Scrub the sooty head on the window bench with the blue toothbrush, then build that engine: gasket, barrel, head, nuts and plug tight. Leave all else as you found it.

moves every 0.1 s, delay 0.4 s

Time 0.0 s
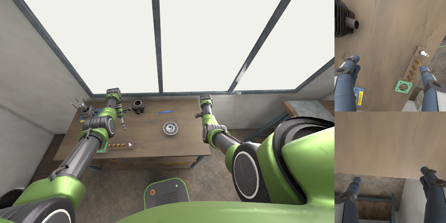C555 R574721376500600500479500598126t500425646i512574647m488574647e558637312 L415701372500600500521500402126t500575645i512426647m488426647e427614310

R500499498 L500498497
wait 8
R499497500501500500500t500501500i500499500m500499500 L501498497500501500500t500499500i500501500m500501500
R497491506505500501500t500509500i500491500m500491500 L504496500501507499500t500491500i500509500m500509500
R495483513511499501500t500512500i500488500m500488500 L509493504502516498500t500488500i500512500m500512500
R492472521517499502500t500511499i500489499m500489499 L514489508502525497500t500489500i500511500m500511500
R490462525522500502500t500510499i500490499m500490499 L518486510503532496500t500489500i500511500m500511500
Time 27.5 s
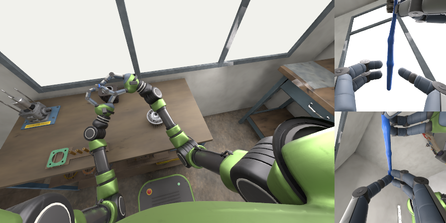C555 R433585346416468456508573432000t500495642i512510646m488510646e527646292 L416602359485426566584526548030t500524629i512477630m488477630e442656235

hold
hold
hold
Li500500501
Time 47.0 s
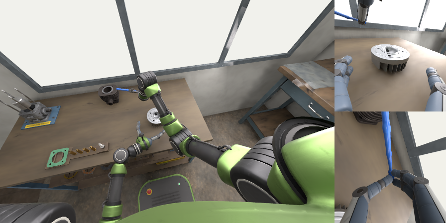C555 R456643394466562571497424565000t500496641i512511646m488511646e518637304 L475665338530517594595500470126t500586639i512415639m488414639e443651205

R485497506514466487500
R486496505514466487500
R486497504513466486500
R487497504513466486500
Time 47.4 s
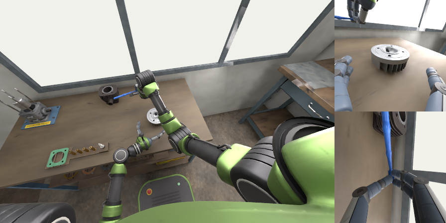C555 R451642396450559564465419548000t500496641i512511646m488511646e516635306 L475665338530517594595500470126t500586639i512415639m488414639e443651205

R487498504513466486500
R488498503514466486500
R488498502514466486500
R489498501513466486500
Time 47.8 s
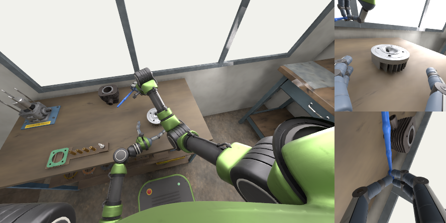C555 R445641398436559549439422514000t500496641i512511646m488511646e514631309 L475665338530517594595500470126t500586639i512415639m488414639e443651205

R489499500513467486500
R490500499513467486500
R491501498513466486500
R493502496512466486500
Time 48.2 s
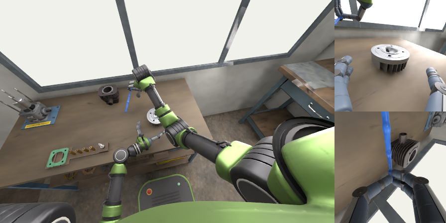C555 R440641399430564531429435474000t500496641i512511646m488511646e512628312 L475665338530517594595500470126t500586639i512415639m488414639e443651205

R494504495511466485500
R495505493511467485500
R497508490510466484500
R500510488509466484500
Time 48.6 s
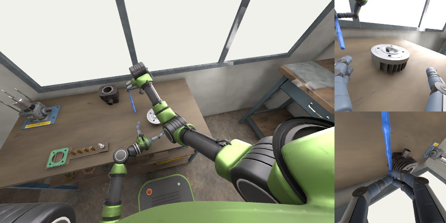C555 R437642398433573513438453437000t500496641i512511646m488511646e509624315 L475665338530517594595500470126t500586639i512415639m488414639e443651205

R502513484508466483500
R504516481507466483500
R506519478505466483500
R508522476504466482500
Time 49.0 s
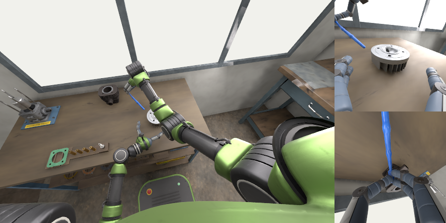C555 R435645395448586495467475409000t500496641i512511646m488511646e507621316 L475665338530517594595500470126t500586639i512415639m488414639e443651205

R509524475503467483500
R509526475502469484500
R509528480501475487500
R507528485501483490500
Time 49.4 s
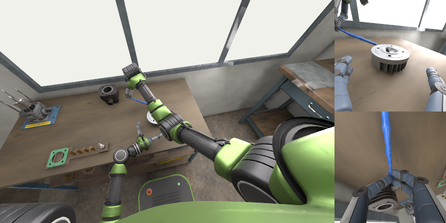C555 R437651389469594486498484401000t500496641i512511646m488511646e505621314 L475665338530517594595500470126t500586639i512415639m488414639e443651205

R504525492500490495500
R502521496500496498500
R502515498
R501510499
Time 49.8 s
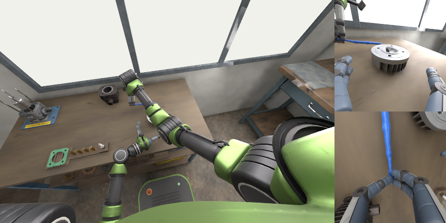C555 R440662380494598481531484406000t500496641i512511646m488511646e504624311 L475665338530517594595500470126t500586639i512415639m488414639e443651205

hold
hold
hold
Rt500519488
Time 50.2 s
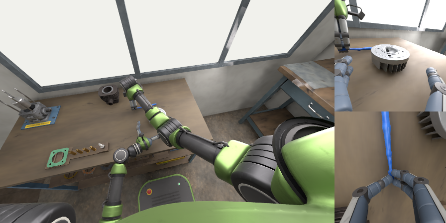C555 R441668379497598481534483408000t500497641i512511646m488511646e505625310 L475665338530517594595500470126t500586639i512415639m488414639e443651205

Rt500511494i500486493m500486493
Rt500495501i500499498m500499498
Rt500483504i500509500m500509500
Rt500481504i500511501m500511501
Rt500486503 L501499499
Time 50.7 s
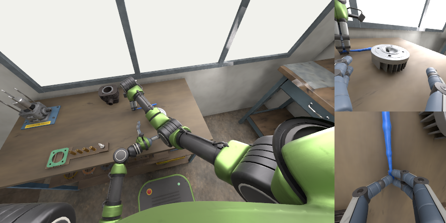C555 R441669380497598481534483407000t500497641i512511646m488511646e504625310 L475665338530517594595500470126t500586639i512415639m488414639e443651205

Rt500494501
Rt500499500
hold
hold
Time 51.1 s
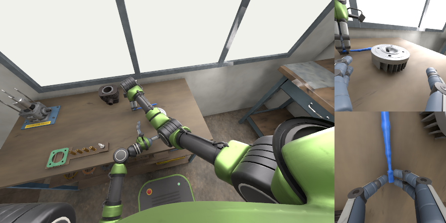C555 R441669379497598481534483407021t500481645i512518646m488518646e505625310 L475665338530517594595500470126t500586639i512415639m488414639e443651205

Li500500501m500501501
Lt500497502i500503502m500504502
Lt500493505i500507505m500508505
Lt500490506i500510506m500510506
Lt500492505i500509505m500508505
Lt500495503
hold
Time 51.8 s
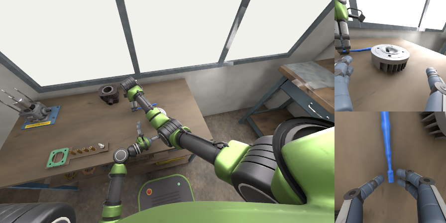C555 R441669379497598481534483407026t500478645i512521647m488521647e505625310 L475665338530517594595500470126t500584641i512417641m488418641e443651205

hold
hold
R501493499 L489494498495499501500t500491500i500509500m500509500
R501485499 L475489497490497501500t500488500i500513500m500513500
